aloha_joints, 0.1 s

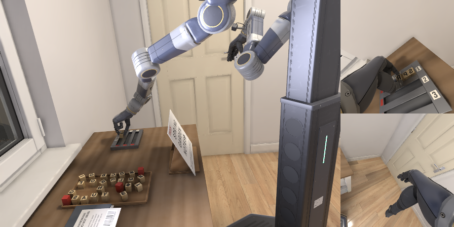R joints -66 50 72 128 -37 -98 -36, 422 -165 335, 0 0 -100, 100 0 0, 96, tips 15 -12 123, 21 106 124, 4 106 125, -13 107 122, -28 104 102. L joints 39 61 -116 39 31 -50 107, 589 461 43, 6 11 -99, -47 -87 -13, 6, tips 15 -32 124, 15 -62 125, 7 -45 63, -10 -42 56, -22 -41 51. Torso joints 688. Base. Camera -587 724 550, 85 -40 -34, -46 -88 -10
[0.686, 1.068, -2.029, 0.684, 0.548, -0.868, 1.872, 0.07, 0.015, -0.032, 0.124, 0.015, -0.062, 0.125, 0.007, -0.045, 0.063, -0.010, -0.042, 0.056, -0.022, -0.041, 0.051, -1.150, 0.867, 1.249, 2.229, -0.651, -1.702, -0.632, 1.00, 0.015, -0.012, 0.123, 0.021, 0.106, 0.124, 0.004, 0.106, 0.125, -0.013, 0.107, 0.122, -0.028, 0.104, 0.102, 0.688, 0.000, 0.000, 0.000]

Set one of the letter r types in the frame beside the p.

[0.679, 1.067, -1.967, 0.611, 0.679, -0.815, 1.705, 0.00, 0.016, -0.046, 0.119, 0.017, -0.048, 0.120, 0.007, -0.045, 0.063, -0.010, -0.042, 0.056, -0.021, -0.041, 0.051, -1.149, 0.867, 1.249, 2.229, -0.651, -1.702, -0.633, 1.00, 0.015, -0.012, 0.123, 0.021, 0.106, 0.124, 0.004, 0.106, 0.125, -0.013, 0.107, 0.122, -0.028, 0.104, 0.102, 0.688, 0.000, 0.000, 0.000]
